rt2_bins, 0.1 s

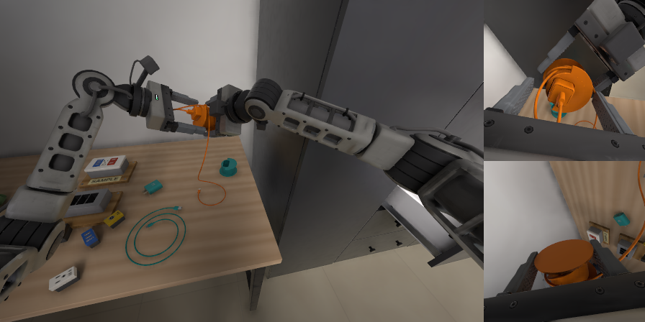R 583 94 420, 60 65 -46, -64 5 -77, 78. L 564 124 438, 47 -76 -45, -87 -30 -40, 92. Base. Head 0 39. Camera 126 0 629, 78 0 -62, 0 -100 0

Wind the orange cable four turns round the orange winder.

0 128 128 128 124 134 131 96 128 128 128 150 97 106 42 128 128 128 128 128
